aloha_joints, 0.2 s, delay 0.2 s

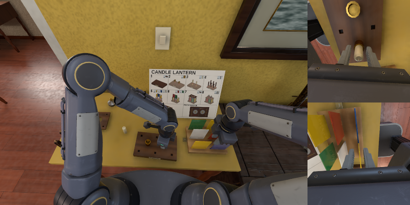R joints 7 4 1 130 -27 48 -77, 308 -265 954, 0 0 -100, -100 0 0, 22. L joints -26 48 20 115 -46 43 -24, 315 -38 871, 0 0 -100, 96 -28 0, 37. Torso joints 521. Base. Camera 48 3 1528, 62 3 -78, 5 -100 0
[-0.457, 0.838, 0.346, 2.011, -0.800, 0.751, -0.424, 0.34, 0.116, 0.066, 0.023, 2.268, -0.477, 0.834, -1.338, 0.20, 0.521, 0.000, 0.000, 0.000]

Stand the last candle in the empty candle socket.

[-0.446, 0.812, 0.362, 2.013, -0.781, 0.775, -0.443, 0.34, 0.115, 0.065, 0.023, 2.269, -0.477, 0.834, -1.338, 0.20, 0.521, 0.000, 0.000, 0.000]
